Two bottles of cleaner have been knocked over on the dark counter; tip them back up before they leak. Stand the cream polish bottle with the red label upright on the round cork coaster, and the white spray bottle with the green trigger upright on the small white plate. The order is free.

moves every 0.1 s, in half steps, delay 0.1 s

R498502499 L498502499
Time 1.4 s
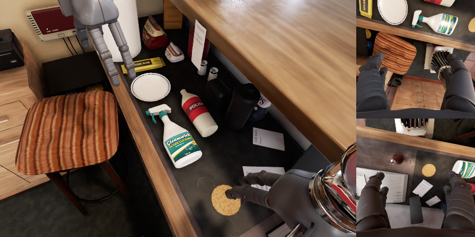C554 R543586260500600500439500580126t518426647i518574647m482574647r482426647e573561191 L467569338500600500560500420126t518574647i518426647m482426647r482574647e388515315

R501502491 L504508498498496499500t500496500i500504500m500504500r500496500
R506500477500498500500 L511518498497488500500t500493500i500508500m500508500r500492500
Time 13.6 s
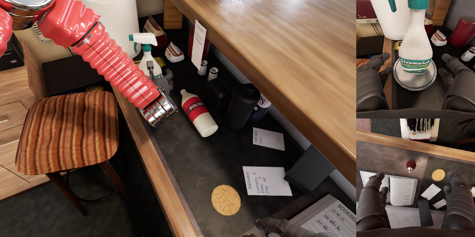C554 R547586242500600500439500579126t518426647i518574647m482574647r482426647e580533168 L485620376483544588598498520109t519563646i518438647m482438647r482562647e443530327

L512482467468502482500
L512486469468502482500
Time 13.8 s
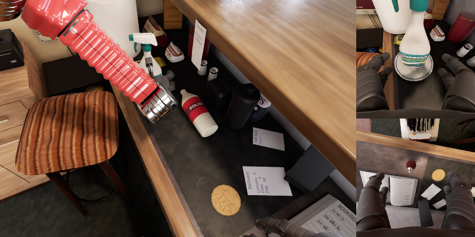C554 R547586242500600500439500579126t518426647i518574647m482574647r482426647e580533168 L486618371486554583598494520109t519563646i518438647m482438647r482562647e438527327

L513490472468502482500
L513492475468502482500
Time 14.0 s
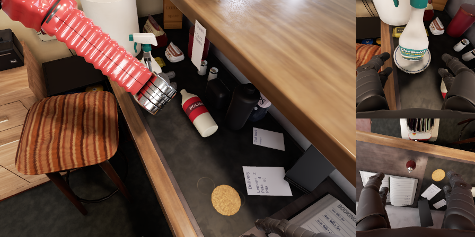C554 R547586242500600500439500579126t518426647i518574647m482574647r482426647e580533168 L488616368491565576597490520109t519563646i518438647m482438647r482562647e431525327

L515494476468502482500
L519496477468502482500
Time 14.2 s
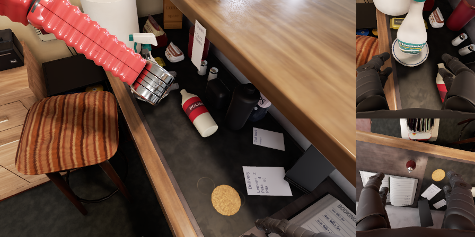C554 R547586242500600500439500579126t518426647i518574647m482574647r482426647e580533168 L489616365496573568597486521109t519563646i518438647m482438647r482562647e426524327

L521498478468502482500
L522500479468502482500
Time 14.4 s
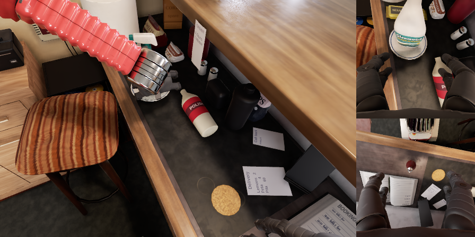C554 R546586242500600500439500579126t518426647i518574647m482574647r482426647e580533168 L491615362501581558596483522109t519563646i518438647m482438647r482562647e421524327

L521504481468500482500
L524506483468500482500
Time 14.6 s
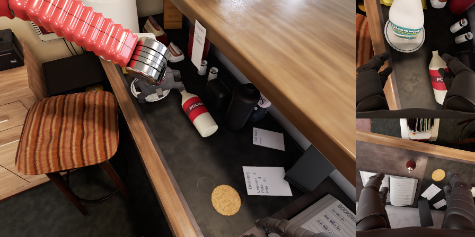C554 R547586242500600500439500579126t518426647i518574647m482574647r482426647e580533168 L494615359507587548595479524109t519563646i518438647m482438647r482562647e418525327

L526508484468502482500
L528510485468502482500
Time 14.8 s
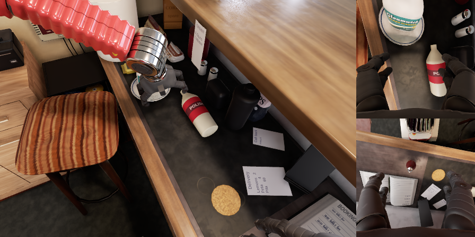C554 R547586242500600500439500579126t518426647i518574647m482574647r482426647e580533168 L497616357513592538593476527109t519563646i518438647m482438647r482562647e416527327

L530512489468502482500
L532512493467502481500
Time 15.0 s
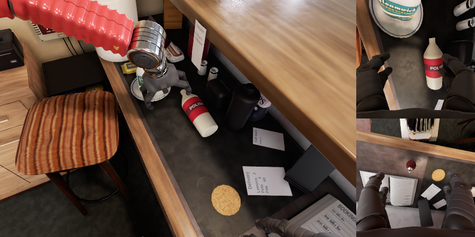C554 R547586242500600500439500579126t518426647i518574647m482574647r482426647e580533168 L500617355519594527592473529109t519563646i518438647m482438647r482562647e415529328

L535514496468502480500
L534514500470502481500
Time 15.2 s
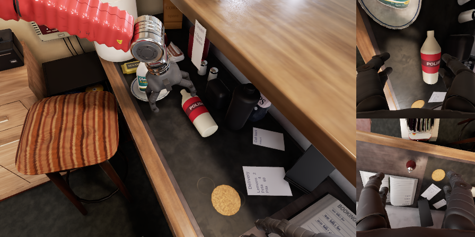C554 R547586242500600500439500579126t518426647i518574647m482574647r482426647e580533167 L504618354526596515590471532109t519563646i518438647m482438647r482562647e415532329

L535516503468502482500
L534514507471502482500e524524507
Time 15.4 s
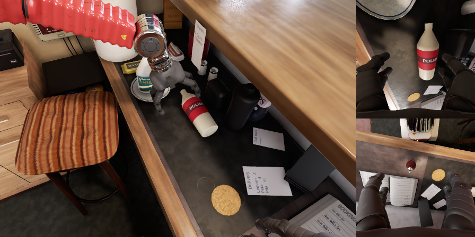C554 R547586242500600500439500579126t518426647i518574647m482574647r482426647e580533167 L508620354532595504588469535109t519563646i518438647m482438647r482562647e416535330

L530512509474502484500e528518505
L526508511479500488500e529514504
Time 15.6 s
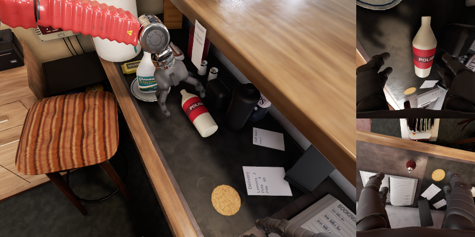C554 R547586242500600500439500579126t518426647i518574647m482574647r482426647e580533167 L512621355538592493587467538109t519563646i518438647m482438647r482562647e418538331

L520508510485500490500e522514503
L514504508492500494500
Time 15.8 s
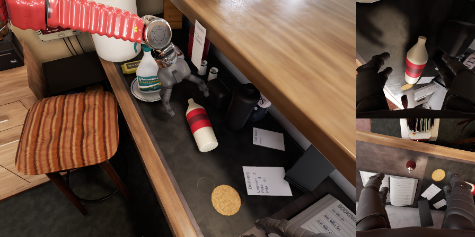C554 R547586242500600500439500579126t518426647i518574647m482574647r482426647e580533168 L516622356542589485585466540109t519563646i518438647m482438647r482562647e422540331

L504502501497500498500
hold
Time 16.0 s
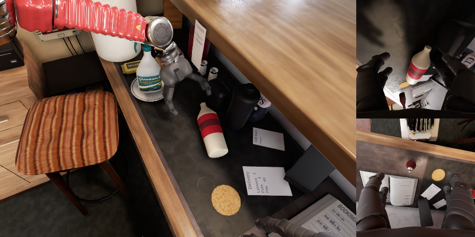C554 R547586242500600500439500579126t518426647i518574647m482574647r482426647e580532167 L517622357544588482584466541109t519563646i518438647m482438647r482562647e424541331

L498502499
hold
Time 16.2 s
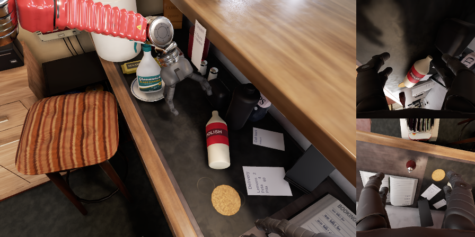C554 R547586242500600500439500579126t518426647i518574647m482574647r482426647e580532167 L518622357545587481584466541109t519563646i518438647m482438647r482562647e424541331

L498500489503504500500t500496501i500502500m500503500r500497500
L499498467504510498500t500494501i500504500m500504500r500496500e495480497
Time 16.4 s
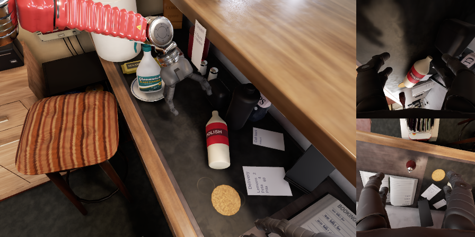C554 R547586242500600500439500579126t518426647i518574647m482574647r482426647e580532167 L518622357545587482584466541109t519563646i518438647m482438647r482562647e424541331

L498498444504514498500t500495500m500504500r500496500e497464493
L500496424507520497500i500504500m500503500r500497500e497456490
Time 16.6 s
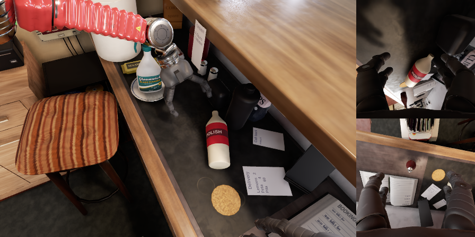C554 R547586242500600500439500579126t518426647i518574647m482574647r482426647e580533168 L518622354545587481585465538105t519560647i518439647m482440647r482560647e423540331

L504496412510524497500t500494500i500512501m500512501r500488501e496466492
L511498409508524496500t500502500i500500499m500501500r500499500e499478494
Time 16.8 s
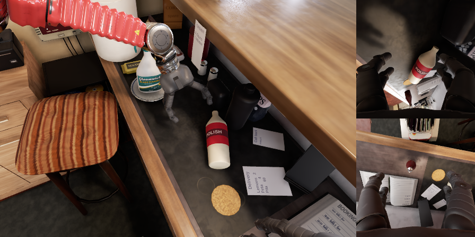C554 R547586242500600500439500579126t518426647i518574647m482574647r482426647e580533168 L518622346544587480588463531100t519557647i518441647m482441647r482558647e423535330

L520502413508524496500t500501500i500500499m500501500r500499500
L532502424509528494500t500502500i500496499m500496499r500504499
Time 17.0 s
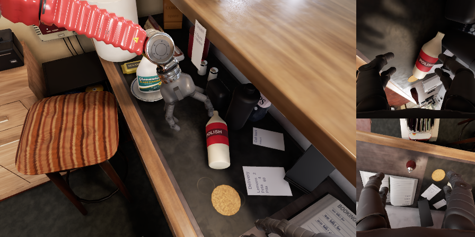C554 R546586242500600500439500579126t518426647i518574647m482574647r482426647e580533168 L519622336544588479589461522092t519555647i518447647m482447647r482553647e423532330

L541506446509528494500
L549510473508524496500
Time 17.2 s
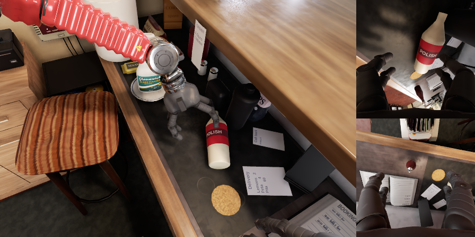C554 R547586242500600500439500579126t518426647i518574647m482574647r482426647e580533168 L522622328543587478590458511097t519557647i518444646m482445647r482555647e426531329

L544512497507518497500r500501500
L537510507504512498500
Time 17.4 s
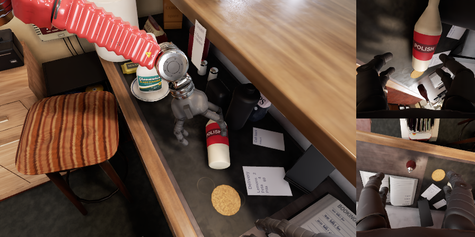C554 R547586242500600500439500579126t518426647i518574647m482574647r482426647e580533168 L527623324542588477590457501097t519557647i518444646m482444646r482556647e431531329

L523506509502506497500
L509502504
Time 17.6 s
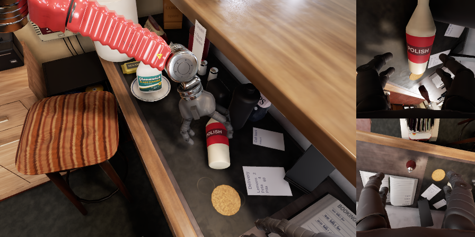C554 R547586242500600500439500579126t518426647i518574647m482574647r482426647e580533168 L532624325542588476590456496097t519557647i518444646m482444646r482557647e436533329

hold
L498500499500500500500
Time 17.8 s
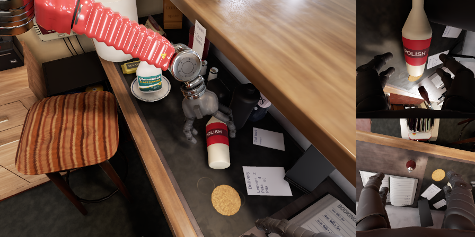C554 R547586242500600500439500579126t518426647i518574647m482574647r482426647e580533167 L533624326542587476589455495097t519557647i518444646m482443646r482557647e436534329

hold
hold
L505518493t500496500i500504500m500504500r500496500
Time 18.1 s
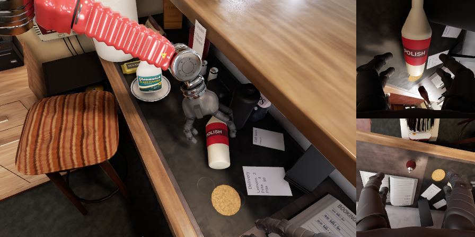C554 R547586242500600500439500579126t518426647i518574647m482574647r482426647e580533167 L533624326542587476589456495097t519557647i518444646m482443646r482557647e437534329

L513532489t500493500i500508500m500508500r500493500
L518540488t500490500i500511500m500511500r500490500
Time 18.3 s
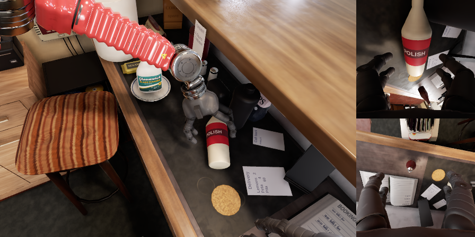C554 R546586242500600500439500579126t518426647i518574647m482574647r482426647e580533167 L533625325542587476589456495096t519556647i518444646m482444646r482557647e437535329

L520540490t500490500i500512500m500511500r500489500
L514532490i500512500m500511500r500488500
